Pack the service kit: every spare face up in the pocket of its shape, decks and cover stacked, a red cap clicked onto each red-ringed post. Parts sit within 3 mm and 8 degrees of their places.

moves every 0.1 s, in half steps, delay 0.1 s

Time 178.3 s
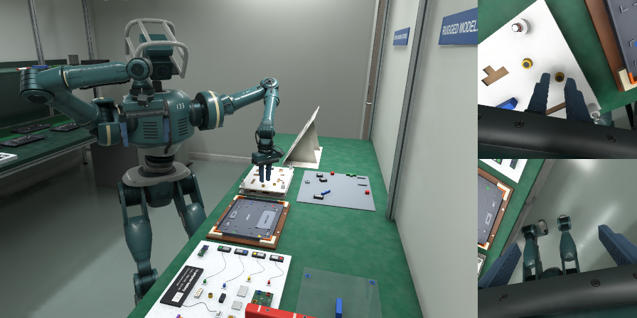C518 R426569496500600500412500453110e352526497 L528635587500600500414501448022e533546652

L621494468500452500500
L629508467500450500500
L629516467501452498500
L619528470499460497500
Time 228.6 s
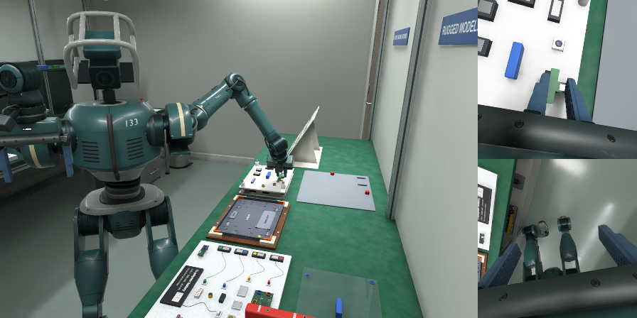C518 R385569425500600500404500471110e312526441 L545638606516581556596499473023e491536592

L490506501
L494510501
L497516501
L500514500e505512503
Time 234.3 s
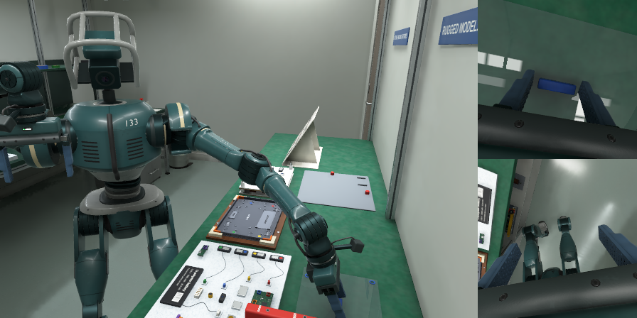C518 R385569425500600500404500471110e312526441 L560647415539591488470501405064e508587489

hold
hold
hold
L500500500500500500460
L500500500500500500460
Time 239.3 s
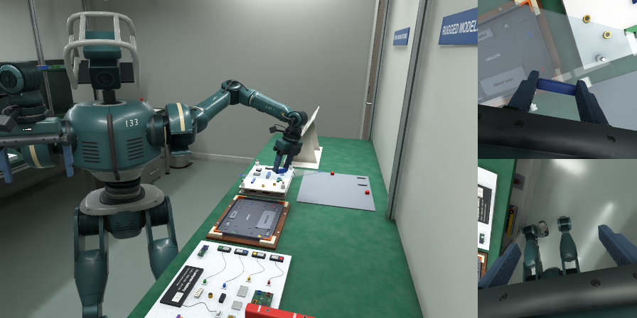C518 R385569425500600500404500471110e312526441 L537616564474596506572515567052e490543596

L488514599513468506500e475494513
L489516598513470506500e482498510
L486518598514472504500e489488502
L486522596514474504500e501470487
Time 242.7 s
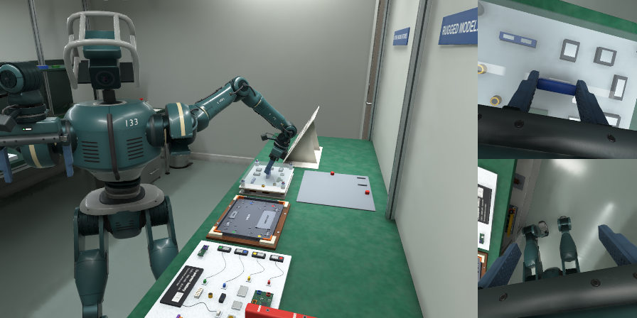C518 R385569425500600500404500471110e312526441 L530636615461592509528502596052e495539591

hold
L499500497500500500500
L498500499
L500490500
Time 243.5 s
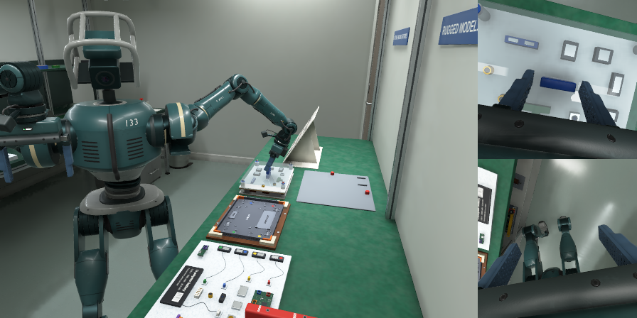C518 R385569426500600500404500471110e313526441 L530631613462592509533505594065e494536590

L539500404467578500500e503504499
L540500397468582498500e507508497
L539500396469584497500e511512498
L539500396469584497500e515516495
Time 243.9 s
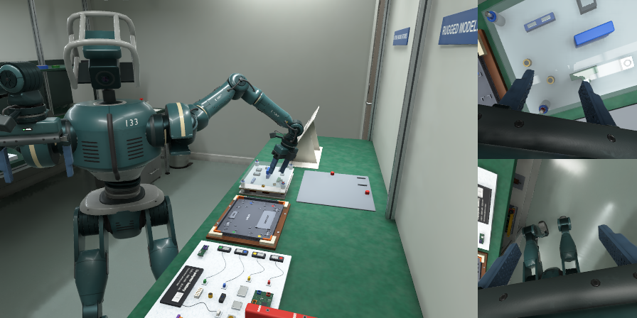C518 R385569425500600500404500471110e313526441 L538630593468594508579522558065e494537590

L540500397472584496500e522522493
L540500395474588495500e526526489
L540498395476588494500e529526485
L540498395477588495500e535532480
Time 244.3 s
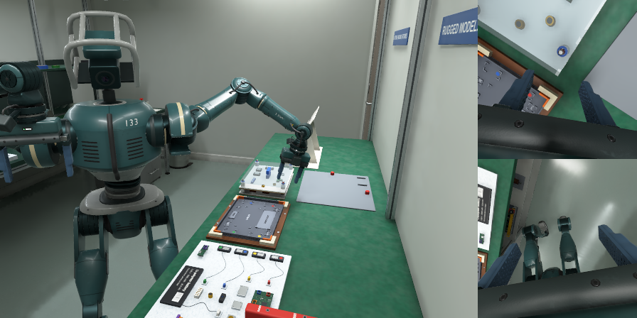C518 R385569425500600500404500471110e313526441 L547630570476597506597524492065e499541589

L540500395480588494500
L543500390481588492500
L544500388484586492500
L544498381485588493500
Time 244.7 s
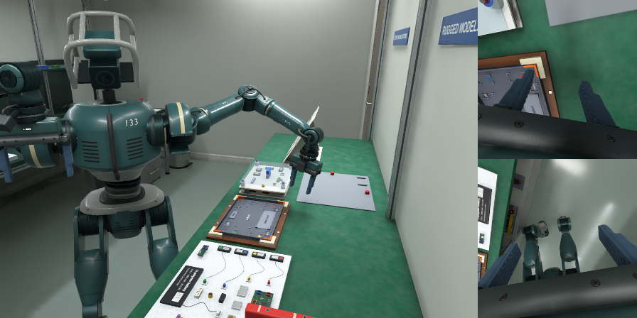C518 R385569425500600500404500471110e312526441 L557629547485599504571513430065e507548582

L545500379488584492500e549550439
L545500379488580492500
L545498379491574492500
L543498385494566491500
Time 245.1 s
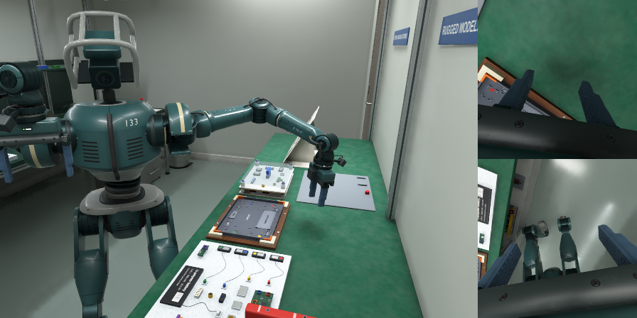C518 R385569425500600500404500471110e312526441 L567629520492600501514502401065e518558569

L541500393495556492500
L534500407497546493500
L528500423499536494500
L523498443499528494500
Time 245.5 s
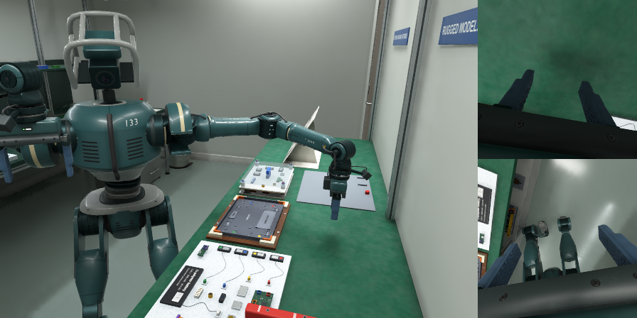C518 R385569425500600500404500471110e312526441 L576628497498600500470499405065e525569549

L516498460499518497500
L510500478499510497500
hold
hold
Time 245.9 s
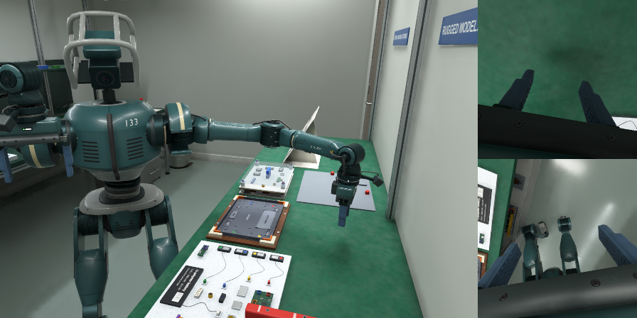C518 R385569425500600500404500471110e312526441 L580628487500600500456500410065e526572539

hold
hold
B499501500
B493505503
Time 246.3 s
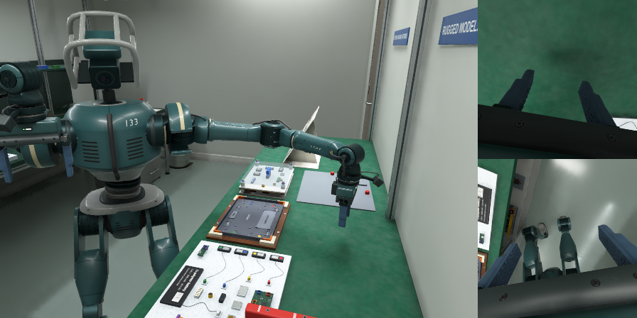C518 R385569425500600500404500471110e312526441 L580628487501600500455500411065e526572539

B482512507
B470519512
B461525516
B457529518
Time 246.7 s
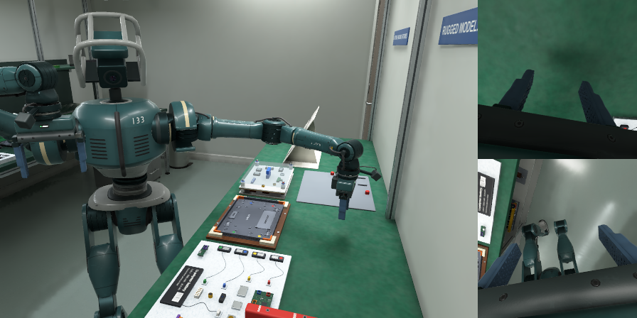C518 R391569436500600501405500468110e317526447 L584628503501600500458500409065e528572550

B457529517
B462525515
B469520512
B480513508
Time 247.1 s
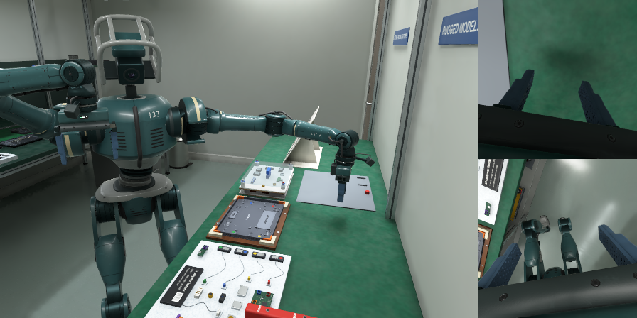C518 R401569457500600500407500464110e327526465 L591628534500600499462500407065e533572578

B492505504
B495504503
B489511505
B480520510
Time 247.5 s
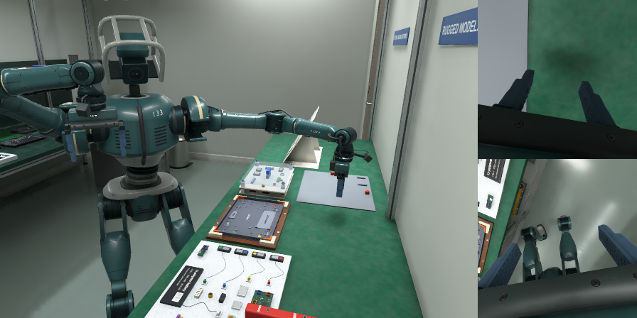C518 R404570462500600501407500462110e330526471 L593628541501600500464500407065e534572588

B473526513
B468530515
B467530515
B467530516
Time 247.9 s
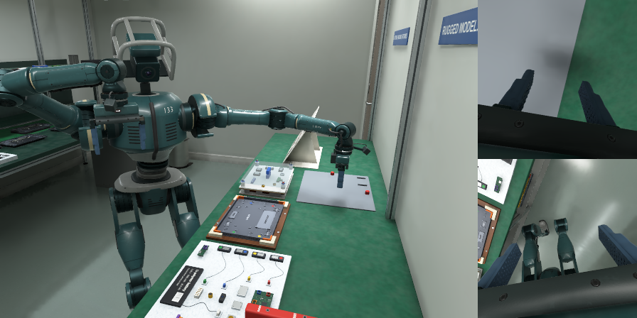C518 R414569478500600500409500459110e339526482 L600628565501600500468500405065e539572607

B471527514
B476522511
B484515507
B493507504
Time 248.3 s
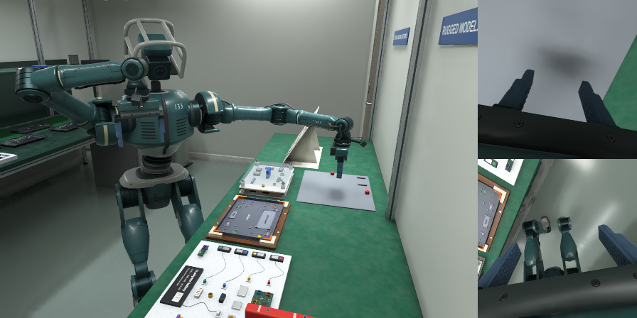C518 R424569495500600500411500455110e349526496 L605628589500600499471500404065e543572629

hold
hold
hold
hold
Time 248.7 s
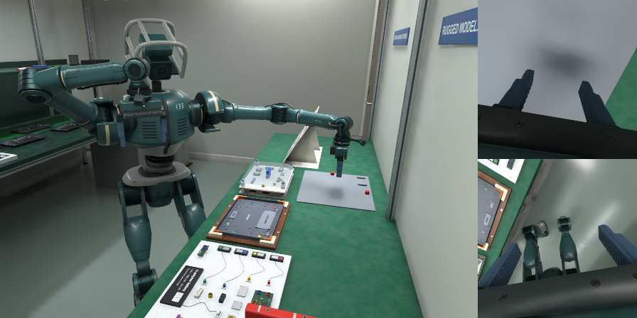C518 R424569495500600500411500455110e350526498 L606628590501600500472500404065e543572632

hold
hold
L514504497498500492466
L530512493495500482500
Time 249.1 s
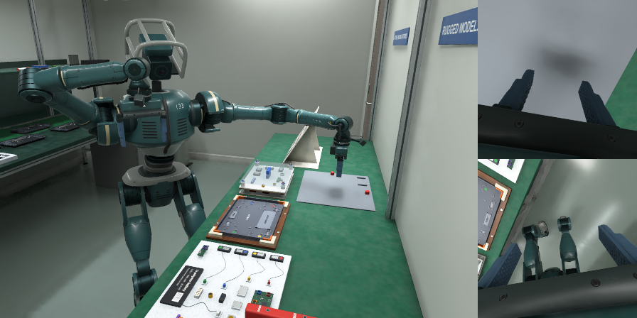C518 R424569496500600500411500455110e350526498 L606628590501600499472500404065e543572632

L549518491492500476500
L561520490488500466500
L564522486487500461500
L565522487488500459500
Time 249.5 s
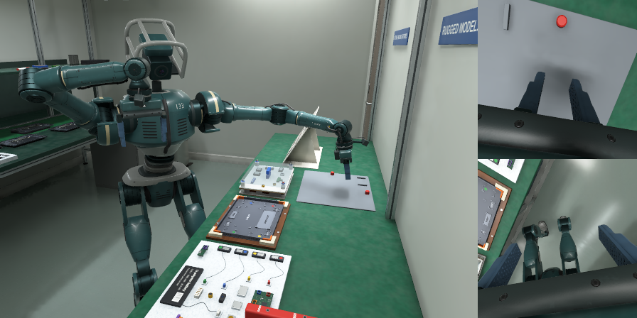C518 R424569496500600500411500455110e350526498 L617632588523597493472500404032e543573633

L568522487488500459500
L571524486487500461500
L565524487489502469500
L553522492494500477500
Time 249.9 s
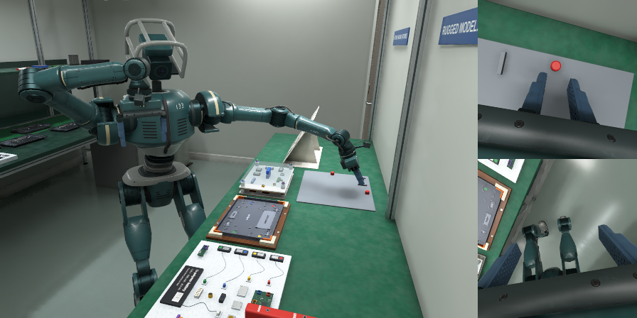C518 R424569496500600500411500455110e350526498 L632637585549586485472500404031e543576633

L534520496497500486500
L516520498497500493500
L506512499
hold
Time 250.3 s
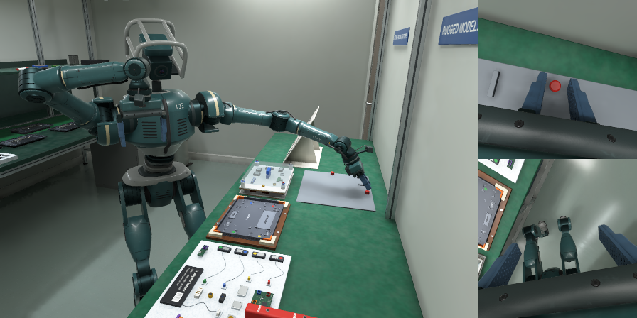C518 R424569496500600500411500455110e350526498 L639641585556581483472500404031e543580628

hold
hold
hold
L498500499
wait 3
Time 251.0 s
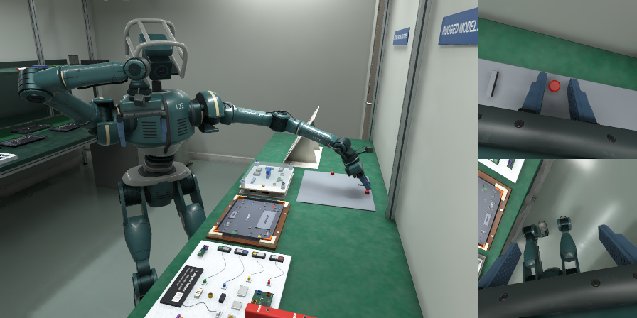C518 R424569496500600500411500455110e350526498 L639642584557581483472500404031e543580628

L503506499
L504510500502500501500
L502512501
L502512501
L500514500
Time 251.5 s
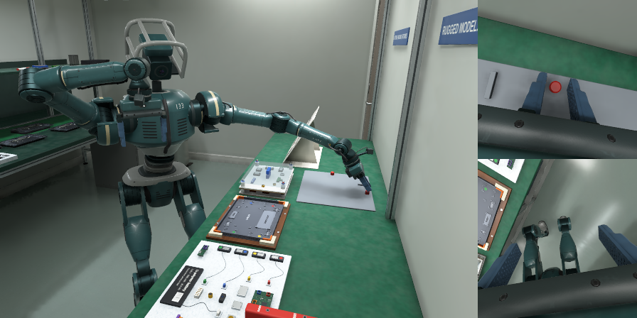C518 R424569496500600500411500455110e350526498 L639643584556581484472500404031e543581626

L498512499
L500510500
L500510500
hold
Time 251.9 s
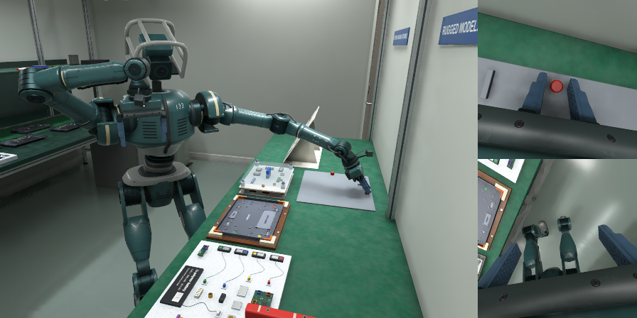C518 R424569496500600500411500455110e350526498 L639646584556581484472500404031e543582625

hold
L500500500500498500470
hold
L500502500500500500500
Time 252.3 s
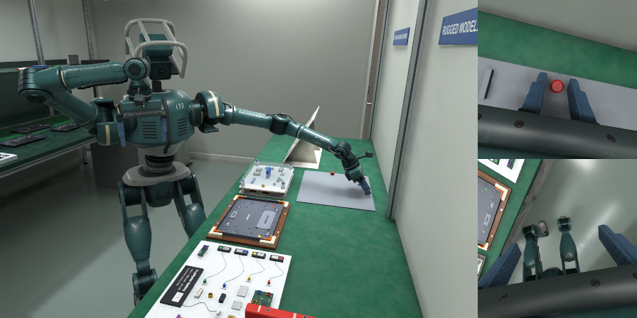C518 R424569496500600500411500455110e350526498 L639647584556581484472500404028e543583625

hold
hold
hold
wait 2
L497482501
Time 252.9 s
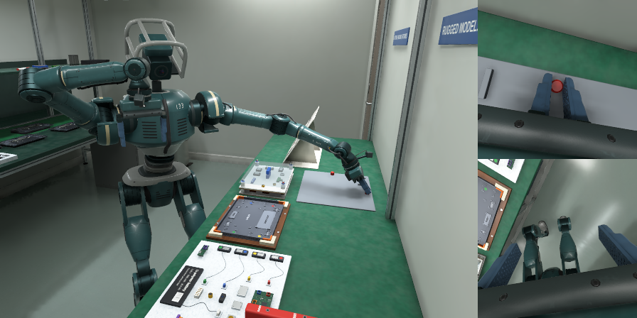C518 R424569496500600500411500455110e350526498 L639647584556581484472500404017e543583625

L488464500502504501500
L453462498502516504500
L412472496503530507500
L383480496505540508500
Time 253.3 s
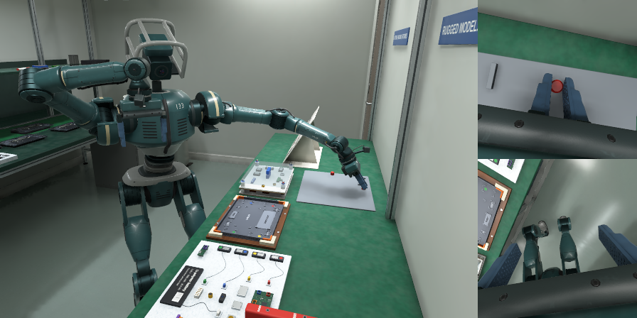C518 R424569496500600500411500455110e350526498 L632641584554582481465502406017e543578632

L368482493503546509500
L363480495502550508500
L360480495500552507500e462436566
L363482495500554504500
